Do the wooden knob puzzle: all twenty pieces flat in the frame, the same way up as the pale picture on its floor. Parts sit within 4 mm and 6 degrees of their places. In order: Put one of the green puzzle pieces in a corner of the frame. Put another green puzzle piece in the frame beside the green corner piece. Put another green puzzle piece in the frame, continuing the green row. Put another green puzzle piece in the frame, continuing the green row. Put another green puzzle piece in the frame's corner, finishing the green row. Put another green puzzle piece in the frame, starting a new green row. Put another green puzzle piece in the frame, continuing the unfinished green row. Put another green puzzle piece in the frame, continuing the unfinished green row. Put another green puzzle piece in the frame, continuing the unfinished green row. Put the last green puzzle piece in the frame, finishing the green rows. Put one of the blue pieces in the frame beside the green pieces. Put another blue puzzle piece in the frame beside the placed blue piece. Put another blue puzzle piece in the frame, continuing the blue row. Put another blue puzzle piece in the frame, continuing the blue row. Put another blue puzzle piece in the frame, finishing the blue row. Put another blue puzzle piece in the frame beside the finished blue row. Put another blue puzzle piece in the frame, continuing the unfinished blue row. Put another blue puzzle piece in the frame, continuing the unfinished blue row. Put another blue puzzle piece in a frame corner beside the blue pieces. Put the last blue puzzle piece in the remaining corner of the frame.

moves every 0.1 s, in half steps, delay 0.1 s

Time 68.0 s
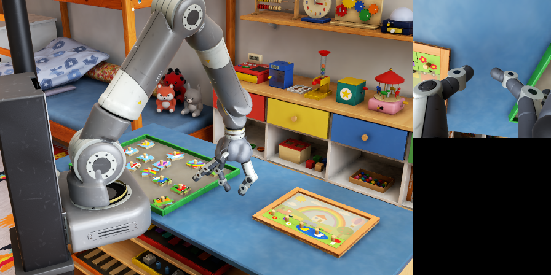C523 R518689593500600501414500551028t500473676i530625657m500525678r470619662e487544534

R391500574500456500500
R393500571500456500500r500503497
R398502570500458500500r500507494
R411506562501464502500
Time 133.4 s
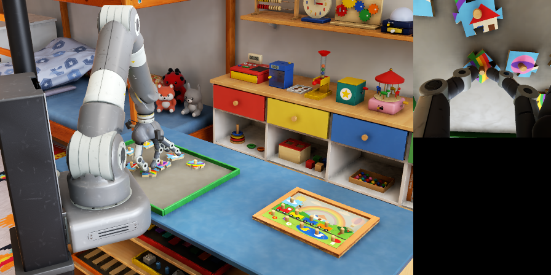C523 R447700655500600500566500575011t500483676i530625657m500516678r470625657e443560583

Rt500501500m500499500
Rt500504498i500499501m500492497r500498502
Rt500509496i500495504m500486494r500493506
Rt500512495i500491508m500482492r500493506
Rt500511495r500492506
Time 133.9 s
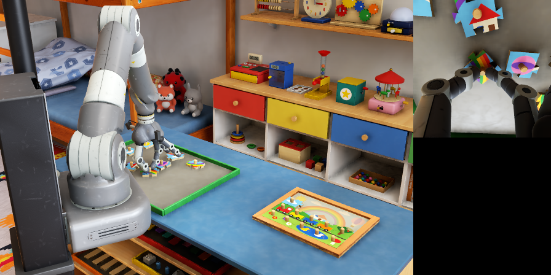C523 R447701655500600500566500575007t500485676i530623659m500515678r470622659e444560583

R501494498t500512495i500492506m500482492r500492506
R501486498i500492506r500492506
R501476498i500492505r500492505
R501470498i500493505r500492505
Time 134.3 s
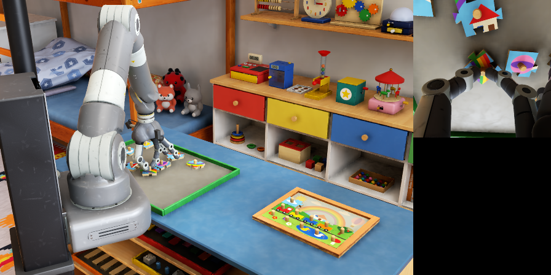C523 R447699655500600500566500575006t500485676i530612667m500515678r470612667e443559582

R501470498i500495503r500492505
R501474498i500496502r500492505
R501486498i500499500r500493503
Ri500497501r500496502
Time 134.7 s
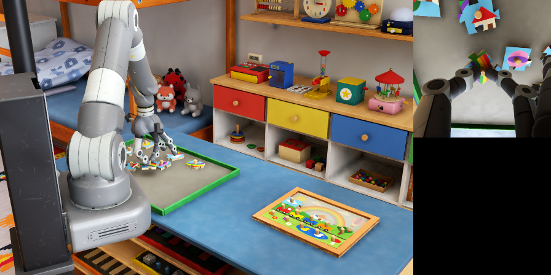C523 R447693655500600500566500575006t500485676i530604672m500515678r470602673e443556579

Ri500495502r500497501
Ri500494503r500496501
R501500498i500494503
R509494494500498500500
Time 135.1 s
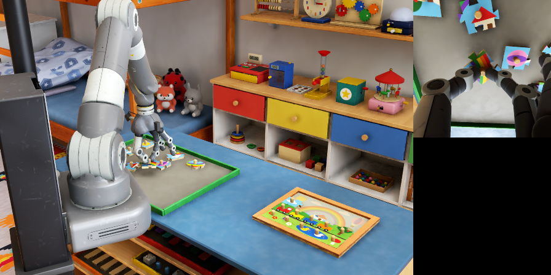C523 R447692655500600500566500575006t500485676i530599674m500515678r470595676e443556579

R520488489500496500500
R541486477500494500500
R562488467500490500500
R586490457499486502500
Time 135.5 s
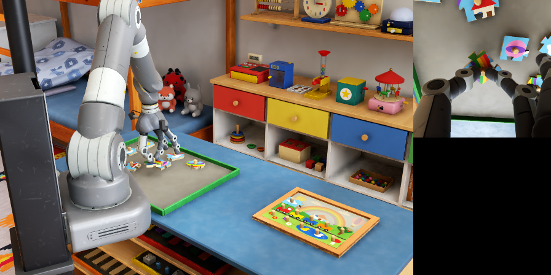C523 R453690652500600500563500578006t500485676i530596676m500515678r470594676e445554576

R604494448499484502500
R617498441500482500500
R623500439500482500500
R624502437500482500500
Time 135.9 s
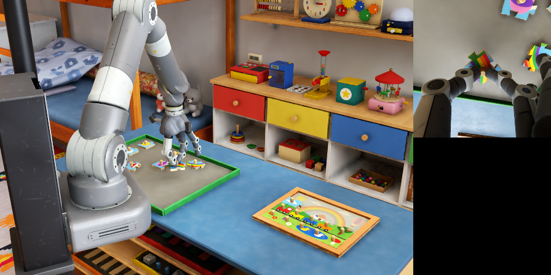C523 R476688640500600500552500585006t500485676i530596676m500515678r470594676e457550570

R626502438500480500500
R626502436498480501500
R626502436498480499500
R625502439499480498500
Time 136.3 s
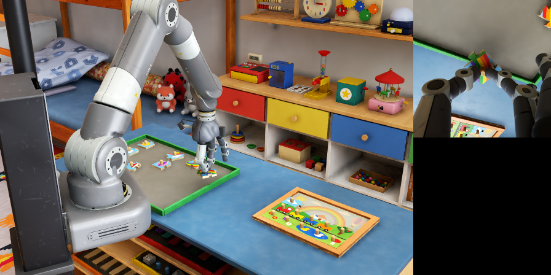C523 R500688628499600500541500591006t500485676i530596676m500515678r470594676e470549562

R625502439500480500500
R626502436500480500500
R626502436500482500500
R625500439499482498500
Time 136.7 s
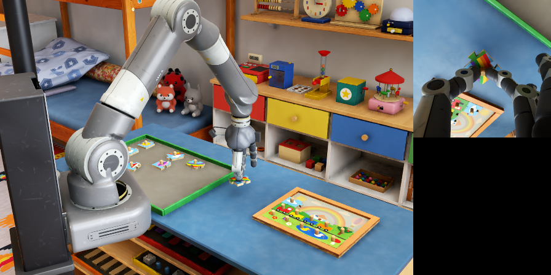C523 R530688612500600500524500597006t500485676i530596676m500515678r470594676e484552554

R625502439499480498500
R623502439500480500500
R619504440502482499500
R606506446501484498500
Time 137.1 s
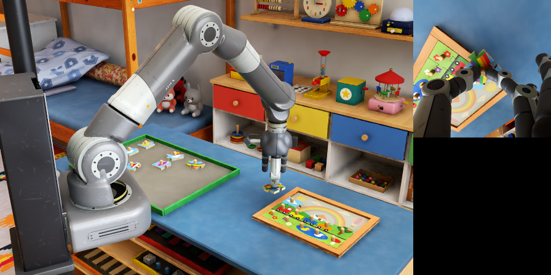C523 R557688599499600500509500600006t500485676i530596676m500515678r470594676e497557547

R589510454499486498500
R571516465499488498500
R553524474500492500500
R533524483500496500500
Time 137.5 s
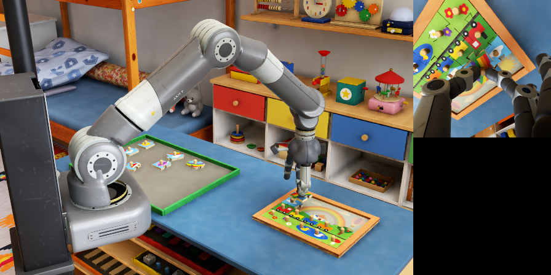C523 R575691589500600500499500600006t500485676i530596676m500515678r470594676e508565541

R516520492499498498500
R505512497
hold
hold
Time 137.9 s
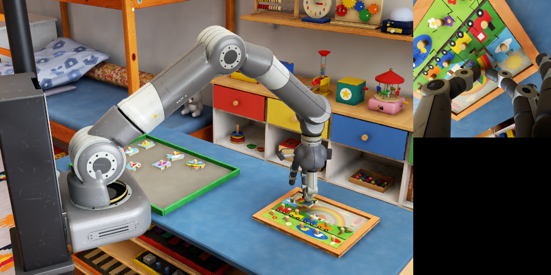C523 R578694588500600499498501600006t500485676i530596676m500515678r470594676e511569541

hold
R500512500
R499520498500498500500
R499522498
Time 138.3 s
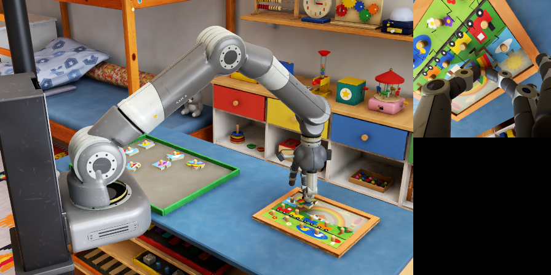C523 R578695588500600499497501600006t500485676i530596676m500515678r470594676e511570541

R499518498
R499518498
R501516498
R502514499
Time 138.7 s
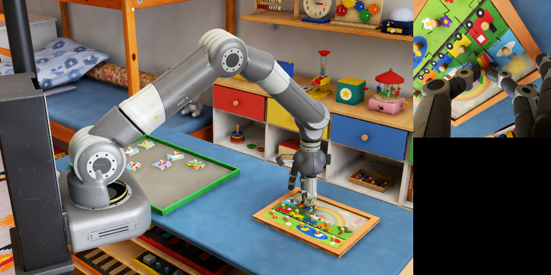C523 R578699588500600499497501600006t500485676i530596676m500515678r470594676e512571542

R502512499
hold
hold
R499502498502500501500
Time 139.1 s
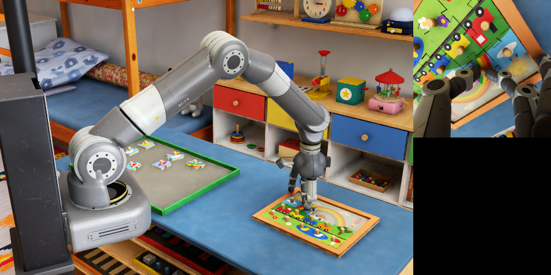C523 R578701588500600499497501600006t500485676i530596676m500515678r470594676e513573542

hold
R501502498
Rt500508497i500499500m500486495
Rt500503499m500495498
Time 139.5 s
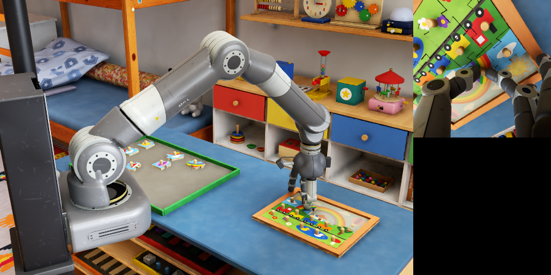C523 R578701588500600500497500600006t500485676i530596676m500515678r470594676e513573541

R501504498t500499500i500501500m500501500
Rt500498500i500501500m500502500
R501502498t500496500m500503500
Rt500495500m500504500
R501498498t500489500i500514492m500508500r500513493
R500488500t500491500i500520488m500506500r500517491
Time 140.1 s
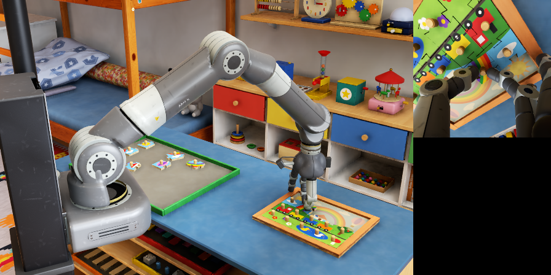C523 R578701588500600500497500600014t500482676i530596676m500519678r470594676e513573541

R494476502500498500500t500494500i500522486r500521488
R482460509500492500500i500515489r500514491
R463450518500486500500i500509493r500511492
R432456534500476500500i500505496r500508493
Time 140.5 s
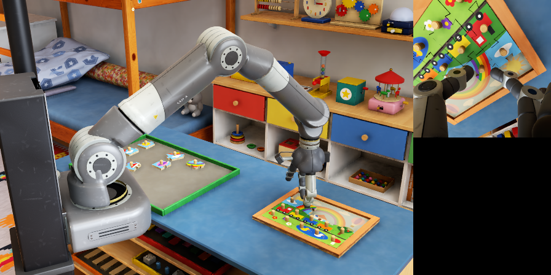C523 R576695589500600500494500600027t500473676i530619662m500524678r470616664e511569541

R403474548498466501500r500506495
R387490556498460501500i500501499
R381500560498458501500i500501499
R381502560501456502500i500502498
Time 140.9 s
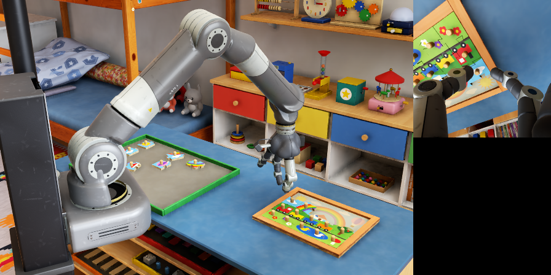C523 R557688599500600500471500596028t500473676i530623658m500524678r470624657e501559543

R381502560501456502500
R379502558501456502500
R379502560501456502500
R381502560500458500500
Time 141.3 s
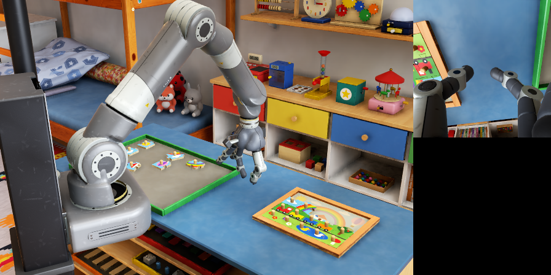C523 R530688613500600500440500580028t500473676i530623659m500524678r470625657e492553548

R379500560500458500500
R379500560501456502500
R379502558501456502500
R381502558500456500500
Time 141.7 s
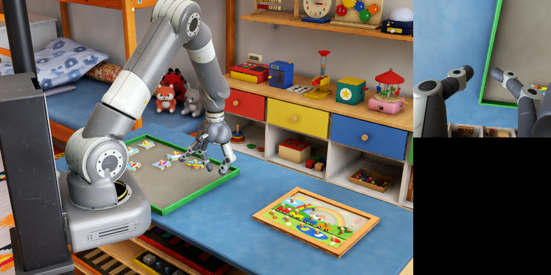C523 R504688627500600500417500556028t500473676i530623659m500524678r470625657e484552555

R379500560500456500500
R379500560501458502500e458524563
R381502560501458502500
R379502560501456502500
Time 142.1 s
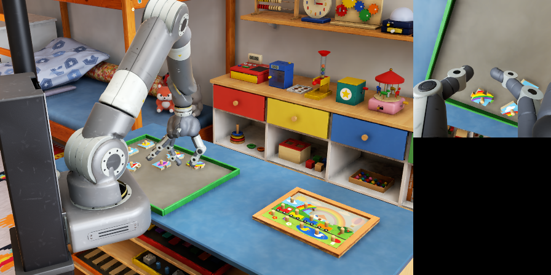C523 R477688641500600500403500526028t500473676i530623659m500524678r470625657e476553564

R381502560500456500500
R383500557502458499500
R388500554502460501500
R401504549501464502500
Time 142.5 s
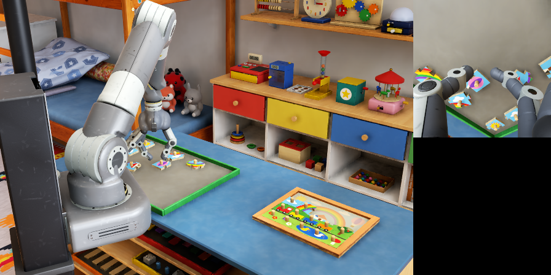C523 R451688656501600499400501492028t500473676i530623659m500524678r470625657e467559575

R416510543501470502500
R434520532502476501500
R454526520502482499500
R476526510
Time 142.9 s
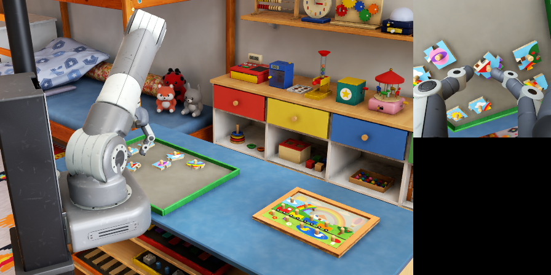C523 R433690665500600499404500471028t500473676i530623659m500525678r470625657e460566585

R491520504502496501500
R498510499
R501504496
hold
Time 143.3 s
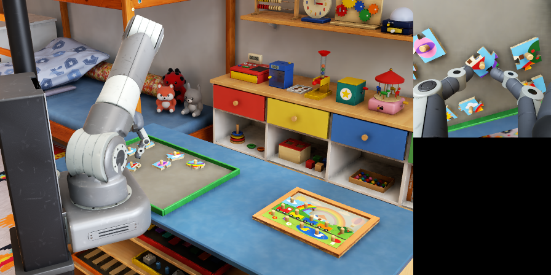C523 R428695668500600500407500464028t500473676i530623659m500525678r470625657e458569587

hold
R499510498t500505500i500502498m500495500
R499518498500502500500
R500524500t500505500m500495500
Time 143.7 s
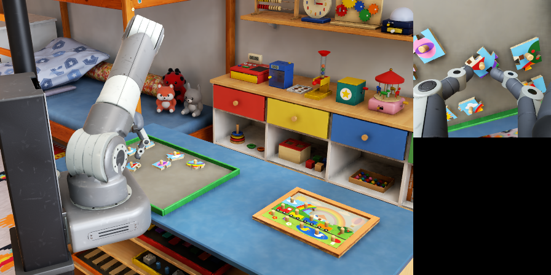C523 R428695667500600500407500464026t500474676i530623659m500524678r470625657e459570588

R502524499t500505500m500495500
R501518498t500505500m500495500
R501512496t500505500m500495500
Rt500505500m500495500
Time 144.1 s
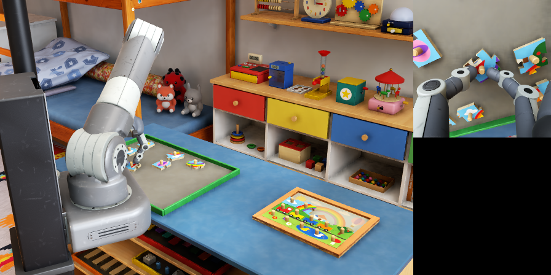C523 R428700668500600500406500465013t500480676i530622660m500517678r470625657e458573590

Rt500505500m500495500
R501502498t500502499m500495498
Rt500506497i500499500m500489495r500495505
Rt500510495i500495504m500483492r500493506
Rt500511495i500493506m500483492r500493506
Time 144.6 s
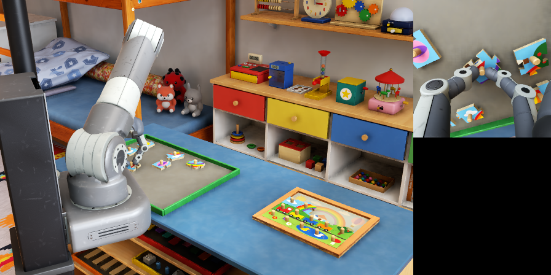C523 R428701668500600500406500465007t500483676i530621661m500514678r470624658e458573590

R501494498t500511495i500494504m500482492r500492506
R501486498t500511496i500495503r500492506
R501476498i500496503r500492506
R501468498i500492505r500492505
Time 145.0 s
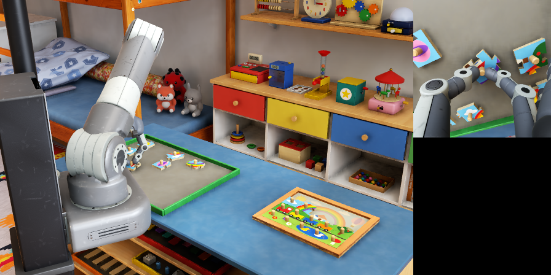C523 R428699668500600500406500465006t500484675i530611668m500513678r470614666e458572589

R501468498i500494504r500492505
R501474498i500497501
R499486498i500498501r500494503
Ri500497501
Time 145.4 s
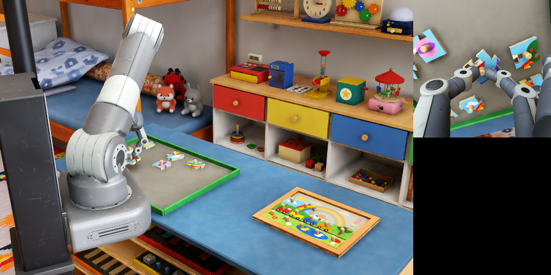C523 R428693667500600500406500465006t500484675i530604672m500513678r470605672e458568587

Ri500495502r500496502
Ri500496502r500496502
R503500497i500495502r500496502
R509494494500502500500i500495502
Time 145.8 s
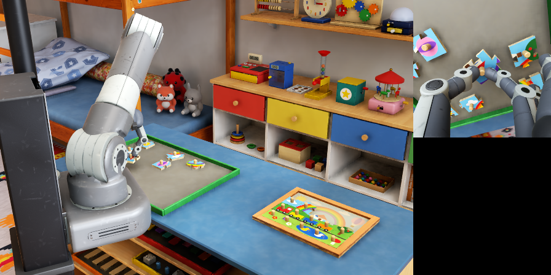C523 R428692668500600500406500465006t500484675i530599674m500513678r470598675e458568587

R518488489500506500500
R536486478500512500500r500498501
R556488469500518500500
R578490457500524500500
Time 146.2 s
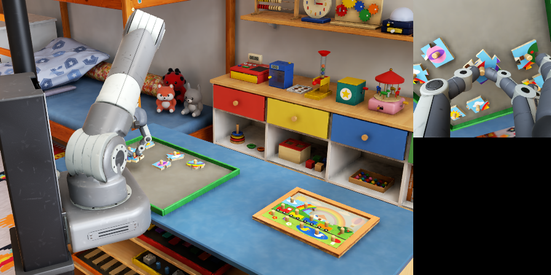C523 R434690665500600500404500471006t500484675i530595676m500513678r470596676e460566584

R594492449500530500500
R609496443500536500500
R616500437498538501500
R617502434499540502500
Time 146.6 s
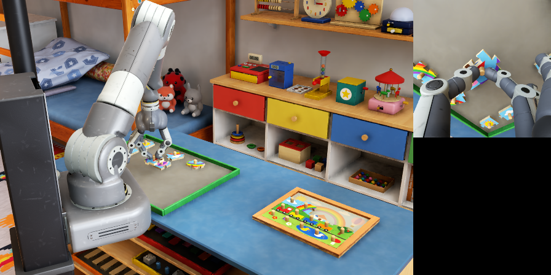C523 R455688653500600500400500495006t500484675i530595676m500513678r470595676e468558574

R618500436500540500500
R618500436500538500500
R618502436498538501500
R618502436498540501500
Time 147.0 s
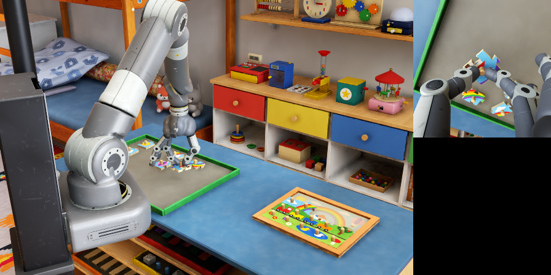C523 R480688639500600500403500525006t500484675i530595676m500513678r470595676e476553563

R618500436499540498500
R617502434499538498500
R618502436500538500500
R618502438500540500500
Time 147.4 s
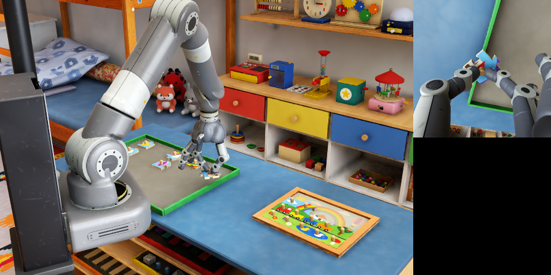C523 R506688625500600500415500553006t500484675i530595676m500513678r470595676e484551554

R618502436500540500500
R618502436500538500500
R618502436500538500500
R618502436499540498500
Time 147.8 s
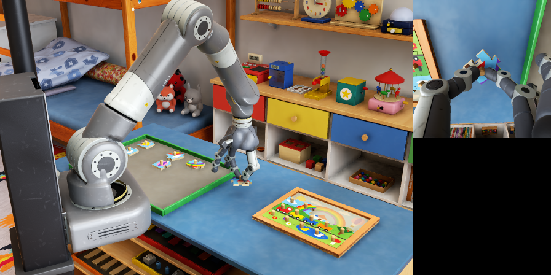C523 R531688611500600500435500576006t500484675i530595676m500513678r470595676e492553547

R618502436499540498500
R616502437500538500500
R618502436500538500500
R614502437500538500500
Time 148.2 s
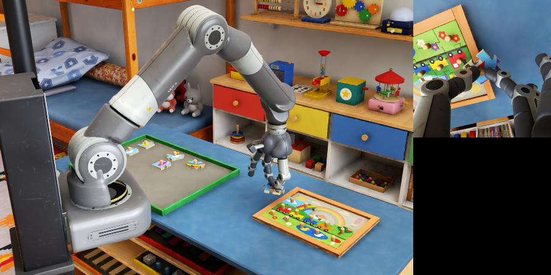C523 R557688597500600500460500592006t500484675i530595676m500513678r470595676e500557541

R607502441499536498500
R596506448499532498500
R582512456499526498500
R563520465499520498500
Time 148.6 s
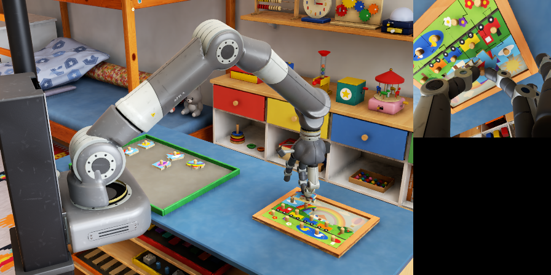C523 R579689584500600500486500599006t500484675i530595676m500513678r470595676e509565537

R547524473500516500500
R529522484500510500500
R514520492
hold
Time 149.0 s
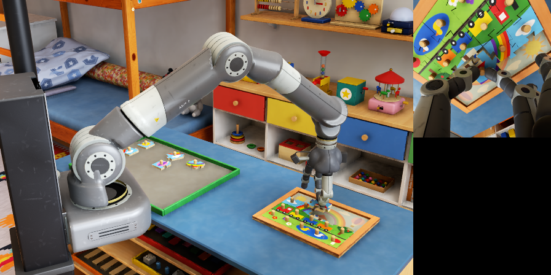C523 R587693579499600499496500600006t500484675i530595676m500513678r470595676e515573537

R501504498501500498500
hold
hold
hold
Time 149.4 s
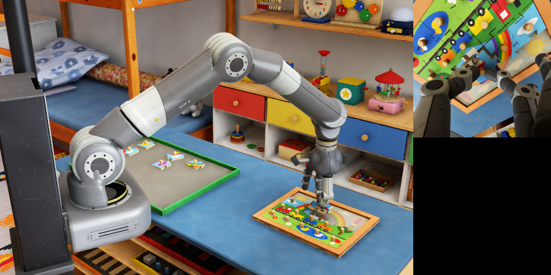C523 R588694579500600500496500600006t500484675i530595676m500513678r470595676e515573536

hold
hold
R500504500
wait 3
R501512498
